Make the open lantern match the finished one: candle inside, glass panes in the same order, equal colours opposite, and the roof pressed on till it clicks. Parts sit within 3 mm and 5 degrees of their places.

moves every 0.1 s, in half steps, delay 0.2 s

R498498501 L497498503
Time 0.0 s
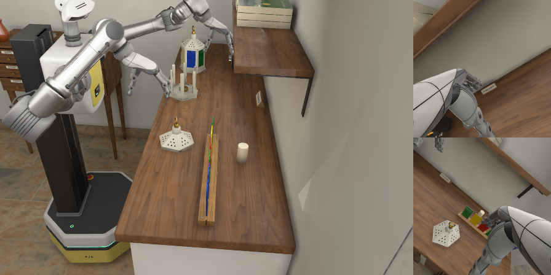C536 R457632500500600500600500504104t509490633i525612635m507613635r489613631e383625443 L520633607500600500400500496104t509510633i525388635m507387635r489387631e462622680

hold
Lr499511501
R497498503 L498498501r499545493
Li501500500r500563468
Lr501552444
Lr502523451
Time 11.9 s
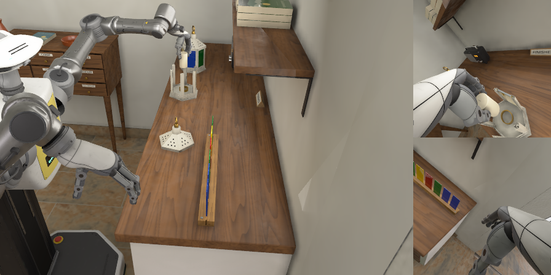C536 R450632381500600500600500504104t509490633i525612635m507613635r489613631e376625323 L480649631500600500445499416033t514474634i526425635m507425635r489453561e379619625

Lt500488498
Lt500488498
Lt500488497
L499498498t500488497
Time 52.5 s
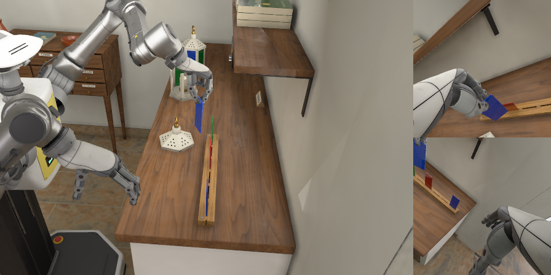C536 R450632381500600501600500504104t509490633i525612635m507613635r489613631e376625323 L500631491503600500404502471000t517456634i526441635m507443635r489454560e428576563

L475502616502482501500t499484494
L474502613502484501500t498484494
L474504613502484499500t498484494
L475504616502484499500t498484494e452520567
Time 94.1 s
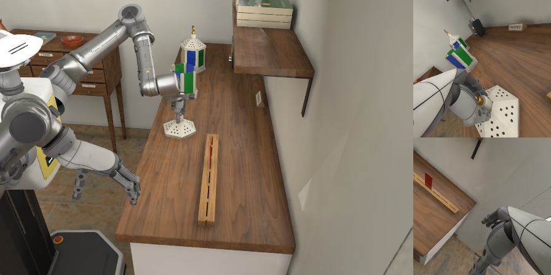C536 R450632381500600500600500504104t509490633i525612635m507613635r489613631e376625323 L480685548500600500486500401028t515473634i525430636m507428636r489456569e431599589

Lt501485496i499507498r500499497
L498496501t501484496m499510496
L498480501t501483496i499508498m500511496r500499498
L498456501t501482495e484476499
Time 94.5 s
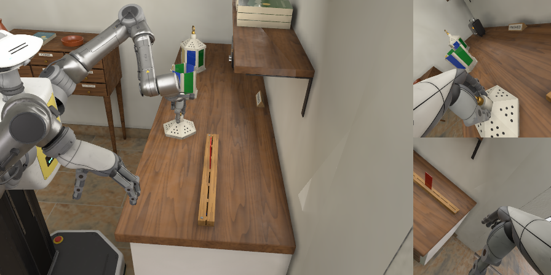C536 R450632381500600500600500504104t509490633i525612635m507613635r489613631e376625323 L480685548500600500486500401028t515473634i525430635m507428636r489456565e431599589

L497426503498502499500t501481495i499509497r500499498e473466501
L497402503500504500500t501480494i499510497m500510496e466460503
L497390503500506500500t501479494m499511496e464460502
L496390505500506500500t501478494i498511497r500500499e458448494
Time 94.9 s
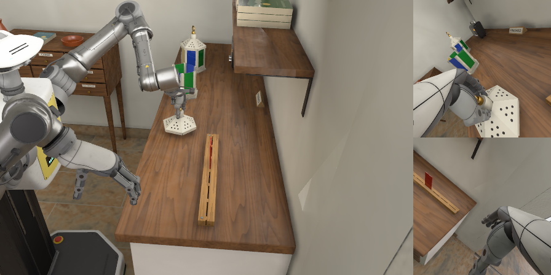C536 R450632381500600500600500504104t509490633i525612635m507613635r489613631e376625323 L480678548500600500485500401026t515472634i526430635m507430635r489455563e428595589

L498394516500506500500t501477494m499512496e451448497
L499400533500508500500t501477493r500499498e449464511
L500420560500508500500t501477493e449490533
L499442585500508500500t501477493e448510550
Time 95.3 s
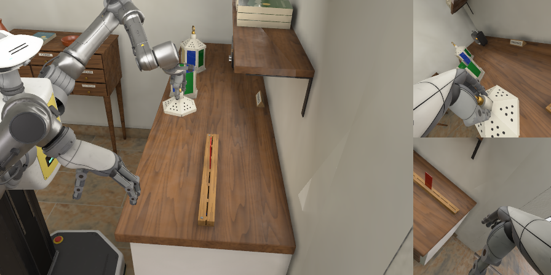C536 R450632381500600500600500504104t509490633i525612635m507613635r489613631e376625323 L480655549500600500481500402026t515472634i526430635m506430635r489454562e418585589

L498472601500508500500t501477493m500512495e450526559
L499490608501508498500t501477493e450534561
L499502608502506499500t501477493e453538557
L499506608502506499500t500477493e454540551
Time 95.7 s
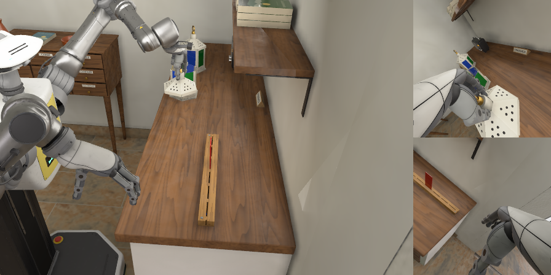C536 R450632381500600501600500504104t509490633i525612635m507613635r489613631e376625323 L480643564499600499475499403026t515472634i526430635m506430636r489453560e406585599

L499508608501506498500t500477493e453540547
L499508608501506498500t500477493e455538541
L499506606501506498500t500477493
L499508608502506499500t500477493
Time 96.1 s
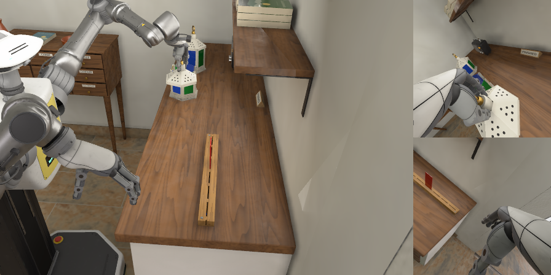C536 R450632381500600501600500504104t509490633i525612635m507613635r489613631e376626323 L480644587500600499470499405026t515472634i526430635m506430636r489453560e396594610

L500508608502506499500t500477493
L501506606501506498500t500477493
L501504600501506498500t500477493
L499504591501506498500t500477493
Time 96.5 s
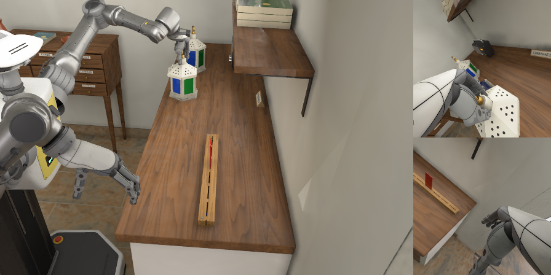C536 R450632381500600500600500504104t509490633i525612635m507613635r489613631e376625323 L480646610500600499466499406026t515472634i526430635m506430636r489453560e387601617

L497502568t500477493
L499502541502502499500t500477493
L499498516t499477493
Lt499477493
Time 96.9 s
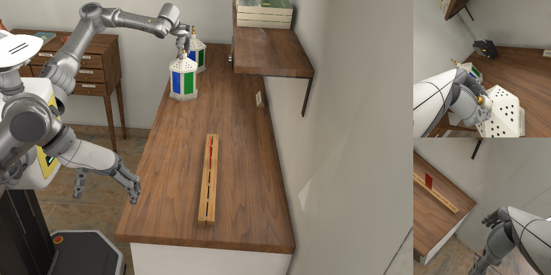C536 R450632381500600500600500504104t509490633i525612635m507613635r489613631e376625323 L480648629500600499462498407026t515472634i526430635m506430636r489453560e381606621

Lt499477493
Lt499477493
Lt499477493
Lt499477493
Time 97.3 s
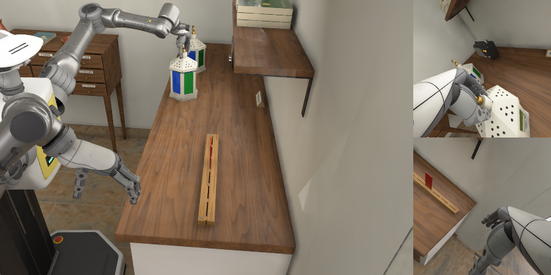C536 R450632381500600500600500504104t509490633i525612635m507613635r489613631e376625323 L480648631500600500462500408026t515472634i526430635m506430636r489453560e381607621

Lt499477493
Lt499477493
L499496498t499477493
L497496495t499477493
Lt498477493
Lt498477493
Lt498477493
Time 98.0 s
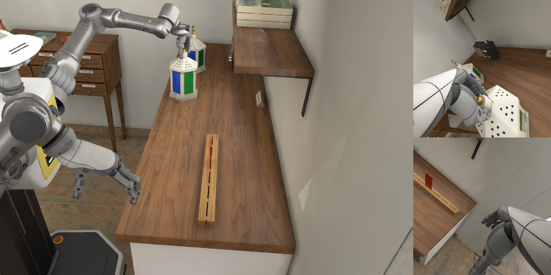C536 R450632381500600500600500504104t509490633i525612635m507613635r489613631e376625323 L480648630500600500462500408026t515472634i526430635m506430636r489453560e381607621

L498496499t498477493
L498498499500502500500t498477493
L501504498503504503500t498477493
L501508498503506503500t498477493
L499510498502504501500t498477493
L498512499t498477493
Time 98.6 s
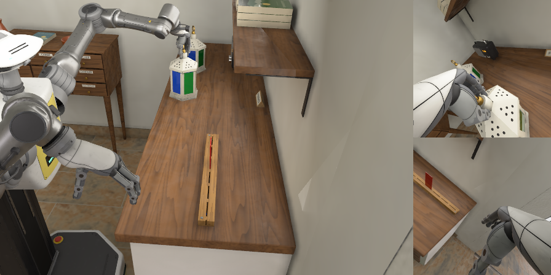C536 R450632381500600500600500504104t509490633i525612635m507613635r489613631e376625323 L480648630499600501461500408026t515472634i526430635m506430636r489453560e381607621

L498514499t498477493
L496516499t498477493
L496518499t497477493i499510497m500512495
L498526499t497478493
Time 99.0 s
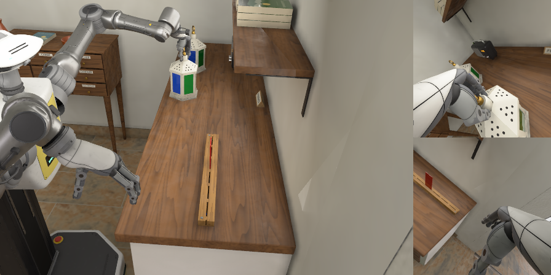C536 R450632381500600500600500504104t509490633i525612635m507613635r489613631e376625323 L481652631499600502459501409026t515472634i526430635m506430635r489453560e381608621

L498532499t497478493
L498534499t502477494i498511497m500512497
Lt502477494
Lt502478494
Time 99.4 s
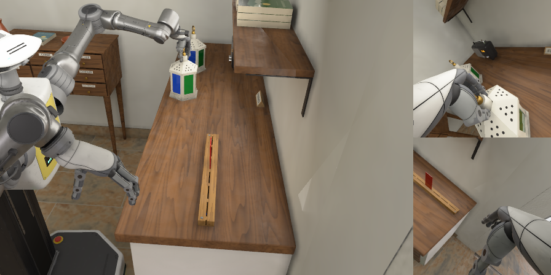C536 R449632381500600501600500504104t509490633i525612635m507613635r489613631e376625323 L480652630500600503459502409026t515471634i526430635m507430634r489453560e381608622

Lt502478494
Lt502478494
Lt502478494
Lt502478494
L500524500t502478494
L500512500t502478494
L500502500t502478494
L498492499t502477494
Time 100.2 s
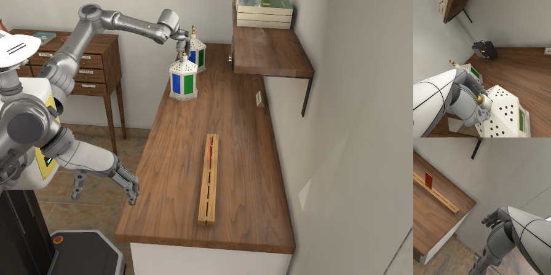C536 R449632381500600501600500504104t509490633i525612635m507613635r489613631e376625323 L480652630500600503459503409026t515471634i526430635m507429634r489453560e381608621

L499488498t502476493
L499488498t502476493i498510497
Lt502476493
Lt502476493m499511495
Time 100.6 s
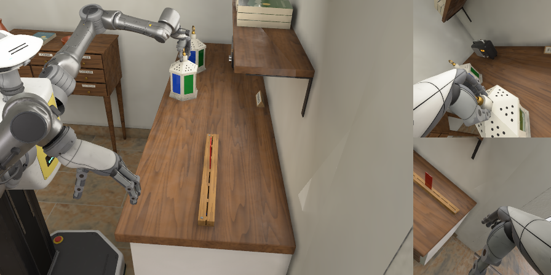C536 R450632381500600500600500503104t509490633i525612635m507613635r489613631e376625323 L481652631498600502459501409026t515472634i526430635m507430635r489453560e381608621

Lt502476493
L499492498t501487497i499505499m500506498
L499496498t500499500i501500500m501500500
L497498497t500501500i500499500m501499500
L499500498
L498494499t500501500i499499500m500499500
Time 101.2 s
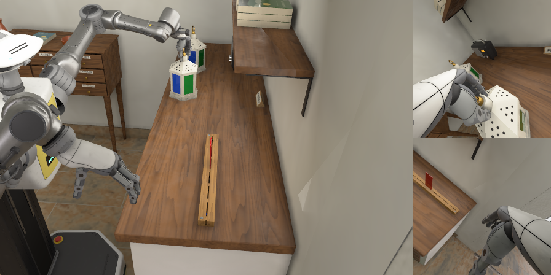C536 R450632381500600500600500504104t509490633i525612635m507613635r489613631e376625323 L481652631499600502459501409028t515474635i526429636m507429636r489453560e381608621

L498480499
L496458499t499504500i500495500m500495500r500500501e504484493
L496438499t499507499i500492499m500491499r500502505
L495420496t499508499i500490499m500489499r500503507
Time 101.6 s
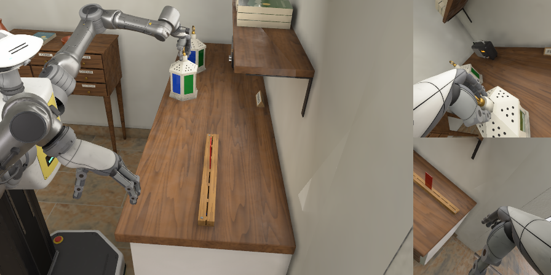C536 R450632381500600500600500504104t509490633i525612635m507613635r489613631e376625323 L481649631499600501459501409032t514475635i525428636m507427636r489453560e381608621

L493404494t499508500i500490500m500490500r500503507
L484404483t499504500m500494500r500501506
L469418468
L461442460
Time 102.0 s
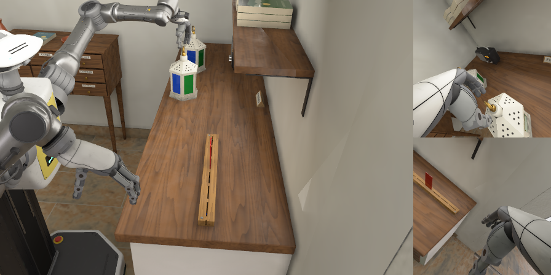C536 R450632381500600500600500504104t509490633i525612635m507613635r489613631e376625323 L480632630499600501459501409053t513484634i525416635m507415636r489457568e382604619

L466464465r500500501
L479484479
L492496491
hold
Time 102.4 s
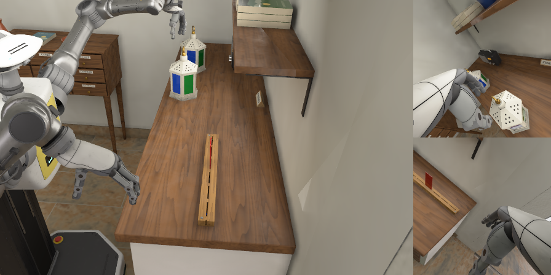C536 R450632381500600500600500504104t509490633i525612635m507613635r489613631e376625323 L473621622500600502459501409055t513485634i525414635m507413635r489457571e381601619

hold
hold
hold
hold
L496500501
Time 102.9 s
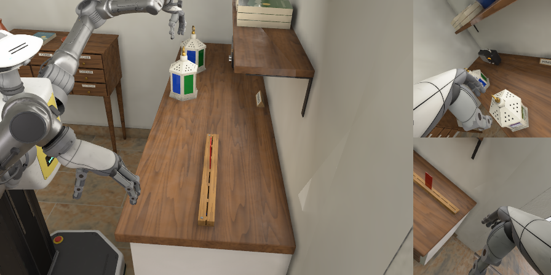C536 R450632381500600500600500504104t509490633i525612635m507613635r489613631e376625323 L473621622499600501459501409055t513485634i525414635m507413635r489457571e381601619

hold
hold
L498498501
hold
hold
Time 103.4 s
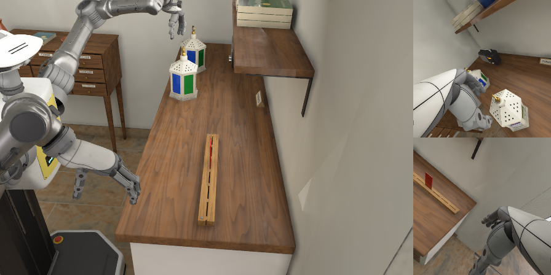C536 R450632381500600500600500504104t509490633i525612635m507613635r489613631e376625323 L473621622499600501459501409055t513485634i525414635m507413635r489457571e381601619

hold
hold
hold
hold
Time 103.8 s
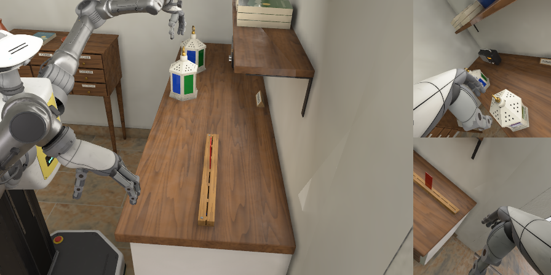C536 R450632381500600500600500504104t509490633i525612635m507613635r489613631e376625323 L473621622499600501459501409055t513485634i525414635m507413635r489457571e381601619

done
